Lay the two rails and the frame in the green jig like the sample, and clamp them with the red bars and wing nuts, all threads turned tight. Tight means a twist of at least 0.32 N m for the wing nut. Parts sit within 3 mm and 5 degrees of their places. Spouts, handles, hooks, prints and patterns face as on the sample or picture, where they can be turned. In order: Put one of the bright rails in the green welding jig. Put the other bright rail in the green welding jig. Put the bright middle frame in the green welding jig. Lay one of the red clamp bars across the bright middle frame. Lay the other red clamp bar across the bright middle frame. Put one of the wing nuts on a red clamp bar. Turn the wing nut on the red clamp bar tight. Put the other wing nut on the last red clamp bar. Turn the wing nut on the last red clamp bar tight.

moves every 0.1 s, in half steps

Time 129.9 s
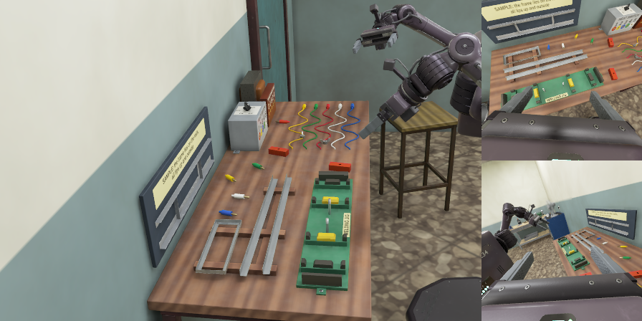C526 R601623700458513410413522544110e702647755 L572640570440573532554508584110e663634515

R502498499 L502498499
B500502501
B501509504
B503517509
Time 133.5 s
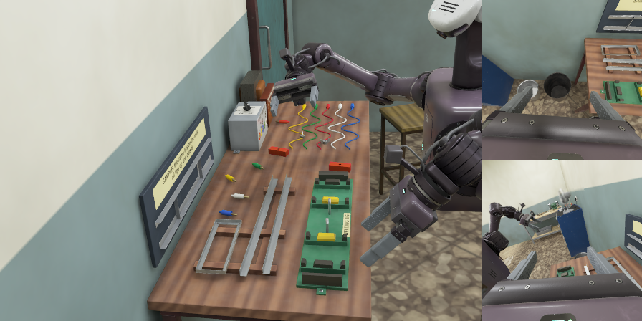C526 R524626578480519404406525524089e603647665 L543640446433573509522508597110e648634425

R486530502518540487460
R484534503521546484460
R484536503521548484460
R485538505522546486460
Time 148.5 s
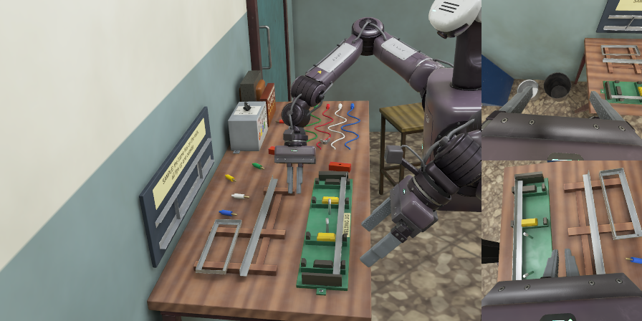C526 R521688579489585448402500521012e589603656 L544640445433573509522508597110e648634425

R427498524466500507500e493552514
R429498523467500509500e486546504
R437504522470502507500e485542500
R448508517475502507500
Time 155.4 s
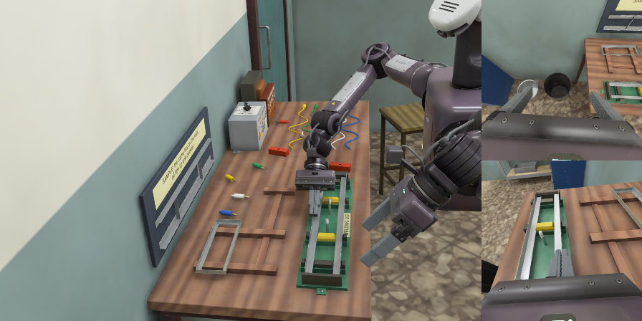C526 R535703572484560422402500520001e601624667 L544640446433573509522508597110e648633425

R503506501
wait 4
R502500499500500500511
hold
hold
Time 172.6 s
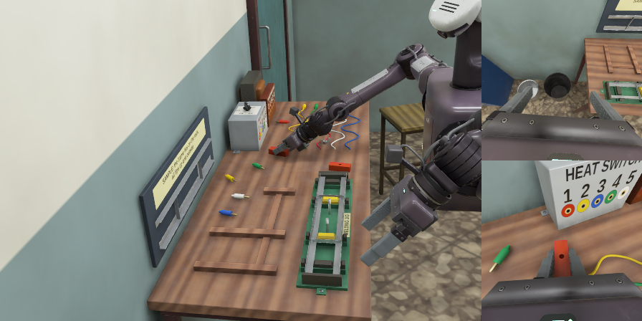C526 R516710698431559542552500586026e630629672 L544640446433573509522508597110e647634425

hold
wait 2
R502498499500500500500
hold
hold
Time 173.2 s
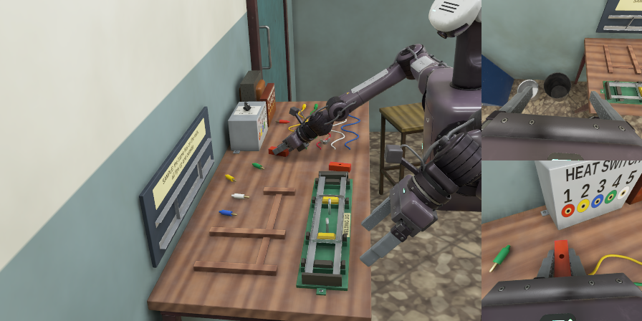C526 R516710698431559542552500585026e630630672 L544640446433573509522508597110e647634425

R502492499
R502484499
R499466498
R501456497
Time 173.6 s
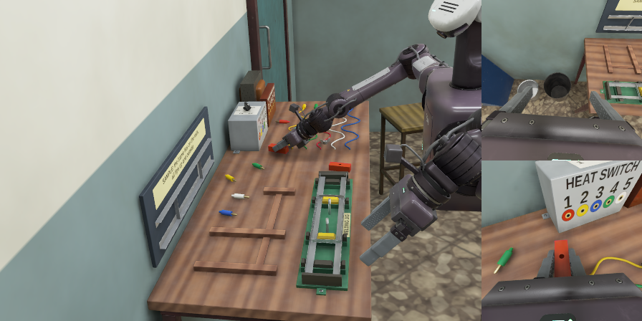C526 R516706699431559542552500586026e632629672 L544640446433573509522508597110e647634425

R502446499
R501442497
R502448499
R501460497
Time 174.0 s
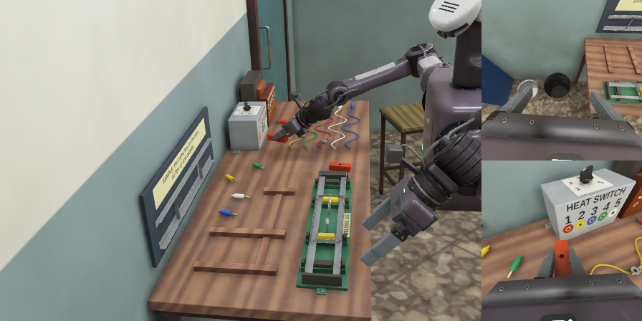C526 R516695698431559542552500585026e637629672 L544640446433573509522508597110e647634425

R502474499
R501482497
R501490497
hold
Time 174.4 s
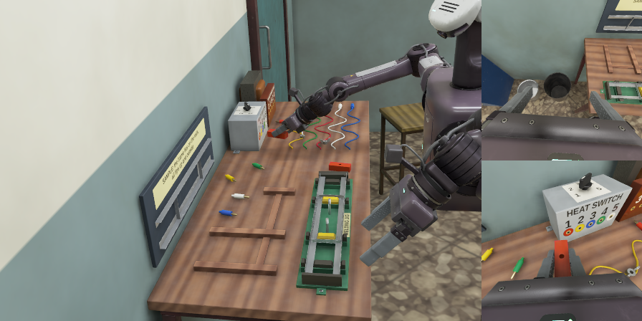C526 R516693698431559542552500585026e638629671 L544640446433573509522508597110e647634425

hold
B499500499
B492500492
B479501478
B465503462
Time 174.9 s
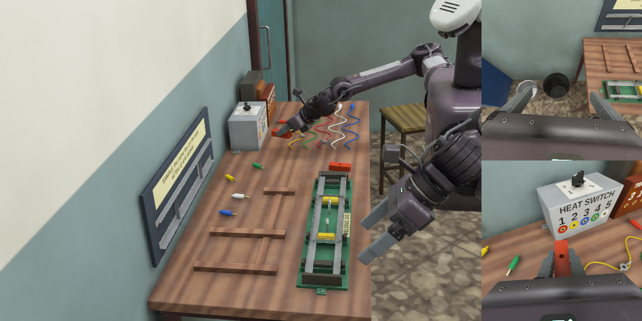C526 R520693700432559543553500585026e646629670 L543641447433574510523508597110e648634424

B453505450
B446505443
B443505440
B445506441
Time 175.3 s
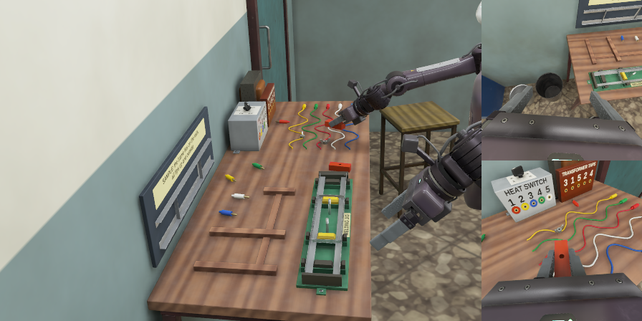C526 R577692709440559555568501573026e690629658 L554640456435573522540508591110e651634416

B451506446
B461504457
B473502470
B487501486
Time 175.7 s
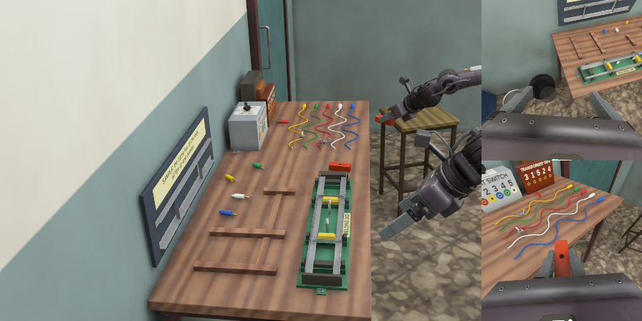C526 R618692709448558562577501564026e723629644 L560640461439573531553508585110e650633408

hold
hold
hold
hold
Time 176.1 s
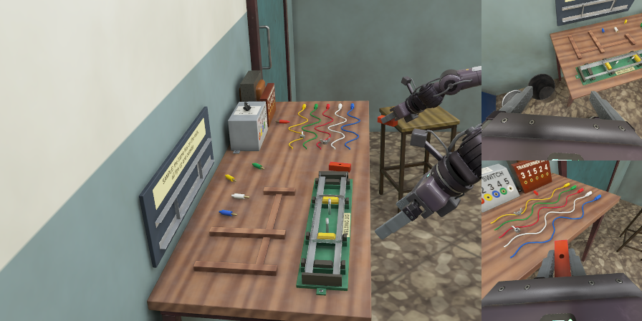C526 R617693710449559562578500563026e723629643 L558640463440574531553508584110e650633408

hold
hold
hold
hold
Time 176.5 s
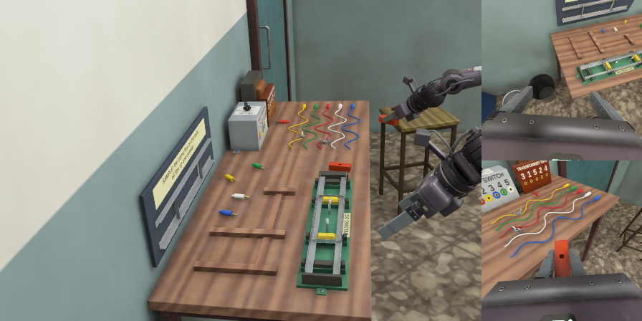C526 R618692709449559563578500563026e724629643 L560640462440573531553508584110e650634408

hold
R496494486500498500500
R489492470500496500500
R475488445501494502500
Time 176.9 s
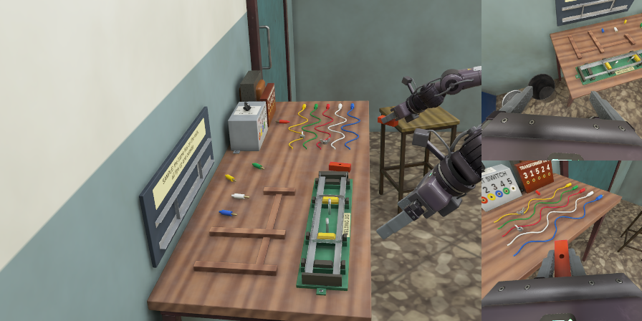C526 R617692708448559562577500564026e724629643 L559640463440574531553508584110e650634408

R462488425500490500500
R451486406502488499500
R443484392500486500500
R443484388500486500500
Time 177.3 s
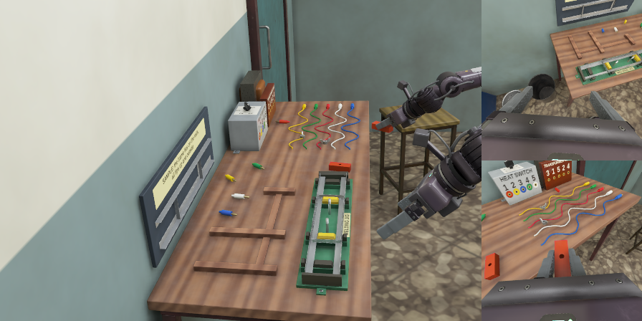C526 R606690687443559557571500571026e721628645 L559640462440573531553508584110e650634408

R444482389501486502500
R444482389501486502500e449484519
R444484389500484500500
R444484389500484500500
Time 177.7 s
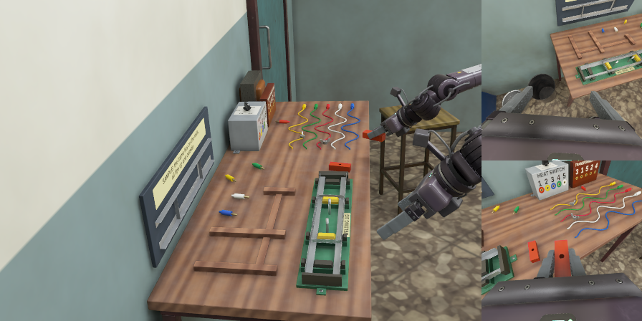C526 R593686663436558551562500578026e710625648 L559640462440573531553508584110e650634408

R445488387500486500500
R443488388500486500500
R444488389500486500500e393478506
R445492389500484500500
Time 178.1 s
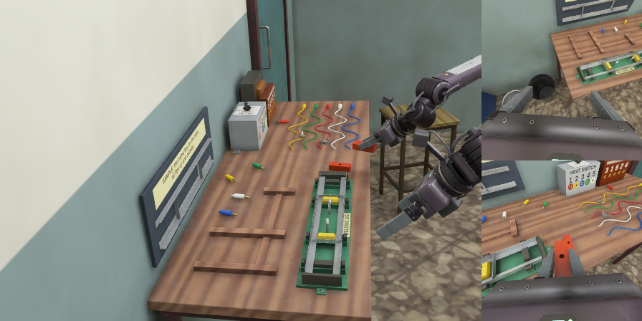C526 R580685638432559543554500584026e690622651 L559640462440573531553508584110e650634408

R445494389500484500500
R445498389500486500500
R445498389500486500500e382494468
R445502389501486502500
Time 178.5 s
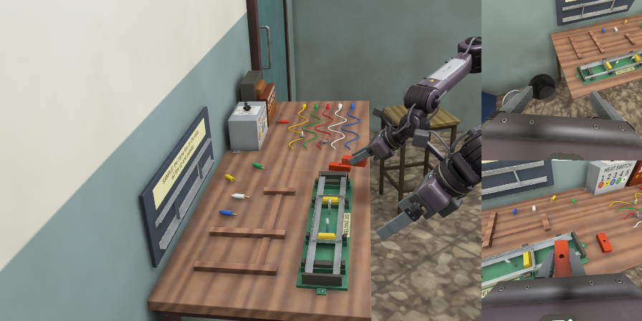C526 R568685613427559535543500590026e664620646 L559640462440573531553508584110e650634408

R444500389501486502500
R445502389500484500500
R445502389500484500500
R448504390500486500500e417506432
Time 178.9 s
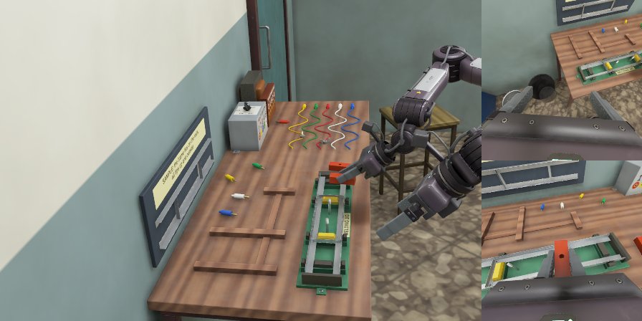C526 R555686588424559527533500594026e642623634 L559640462440573531553508584110e650634408

R449504391499486503500
R453504401499486503500
R461506414500488500500
R470508434500490500500
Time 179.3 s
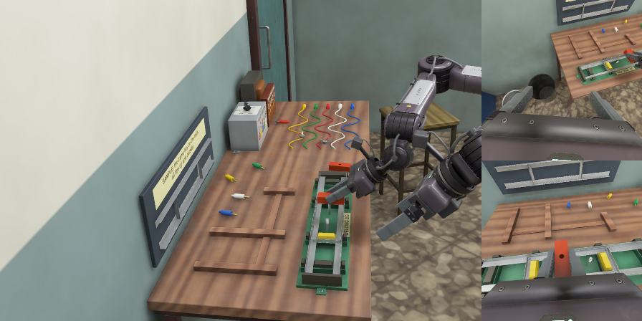C526 R543688566422559519524500597026e629625620 L559640462440573531553508584110e650634408

R479512454501492502500
R490516478
R499516494
R504512498
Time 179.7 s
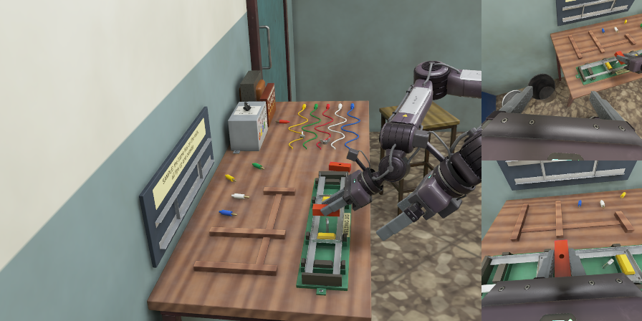C526 R540691559421558517520499598026e625626615 L559640462440573531553508584110e650634408

R503506501
hold
hold
hold
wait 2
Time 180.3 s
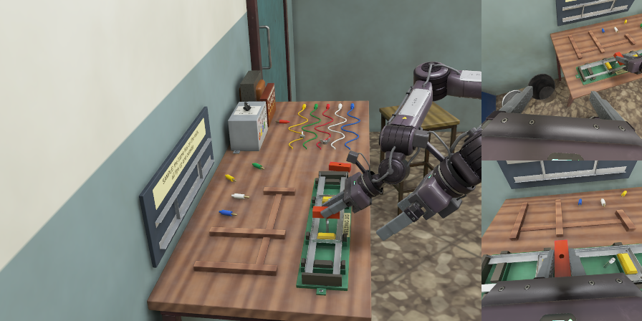C526 R540693559421558517520499598026e625627615 L559640462440573531553508584110e650634408

R506496504
hold
hold
hold
R503498501
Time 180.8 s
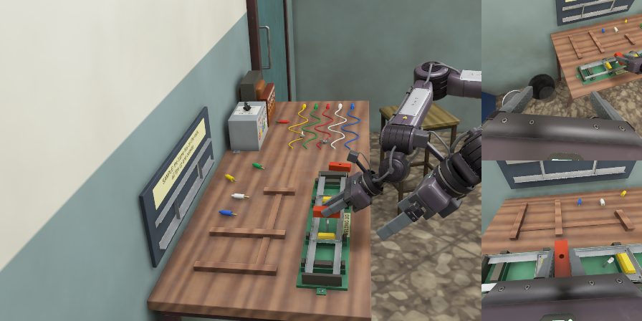C526 R540692560421558517520499598026e626627615 L559640462440573531553508584110e650634408

R503502501498500501500
R504506500
R504508500
R503508501500500500500
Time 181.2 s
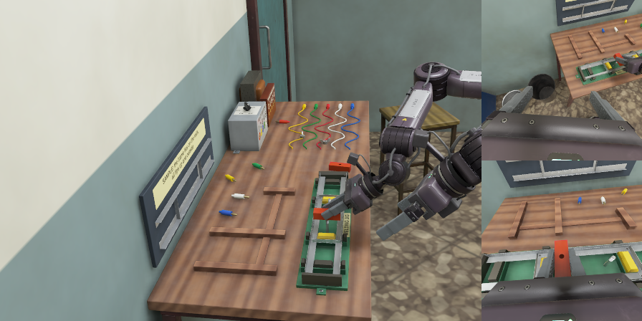C526 R540694560421559516520500598026e626627615 L559640462440573531553508584110e650634408

R503506501
R504506500
R504508500
R503508501
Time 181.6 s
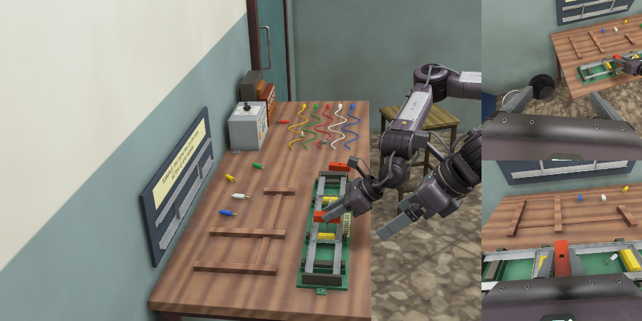C526 R540697560421559516520500598026e626628615 L559640462440573531553508584110e650634408

R503508501
R504508498
R504508498
R503506501
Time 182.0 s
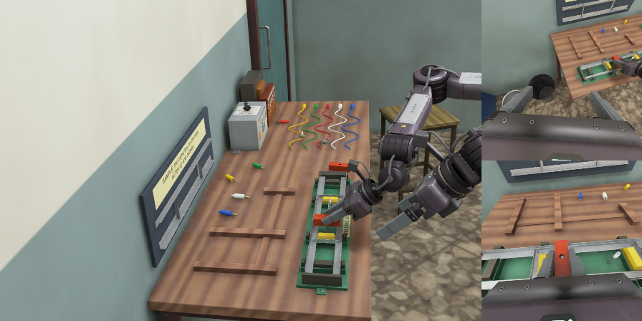C526 R540699559421559516520500598026e625629615 L559640462440573531553508584110e650634408

R503506501
R504508500
R504508500
R503508501
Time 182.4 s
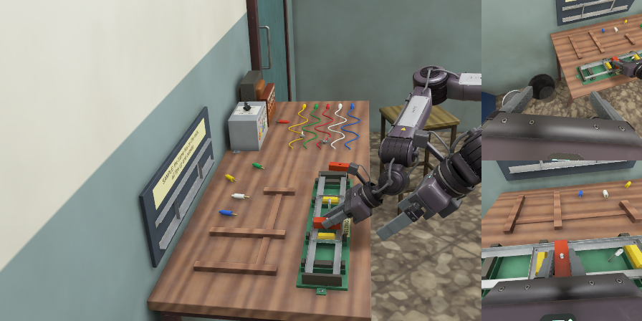C526 R540702559421559516520500598026e625630614 L559640462440573531553508584110e650634408

R503506501
R503506501
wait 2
R503498501
hold
R503500501500500500510
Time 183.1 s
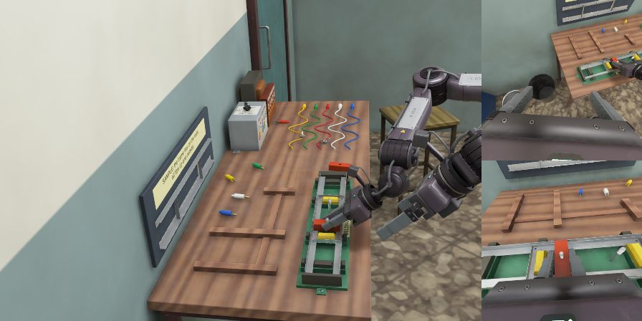C526 R540703560421559516520500598026e625630614 L559640462440573531553508584110e650634408

R503500501500500500509
hold
hold
hold
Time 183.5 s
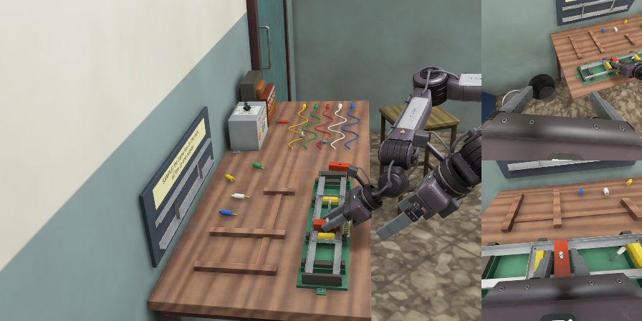C526 R540703560421559516520500598035e625631614 L559640462440573531553508584110e650634408

hold
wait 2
R503490501
R503482501
R503470501
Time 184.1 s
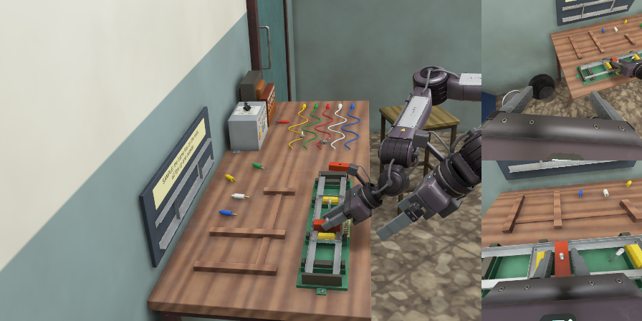C526 R540702560421559516520500598035e625630615 L559640462440573531553508584110e650634408

R503460503e501482502
R508454512
R512454526500502500511
R519462551500504500500
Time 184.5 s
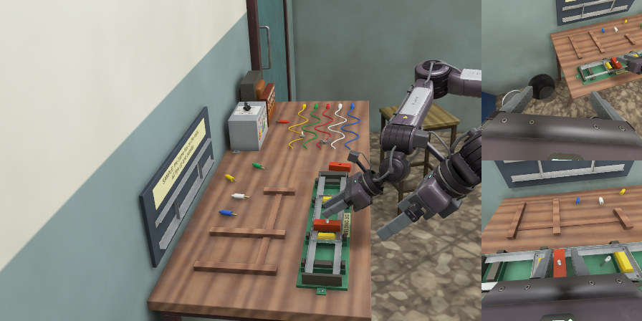C526 R541694561421559516520500598035e627626618 L559640462440573531553508584110e650634408

R527472574500504500500
R535482596500506500500
R540492613500508500500
R543496619500508500500
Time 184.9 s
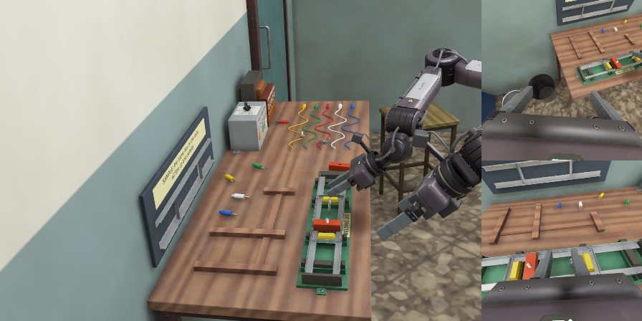C526 R548688583422559520525500597035e640622632 L559640462440573531553508584110e650634408

R543496619500506500500e591480564
R543498619500506500500e594482557
R545502618500508500500e596488547
R545504618500508500500
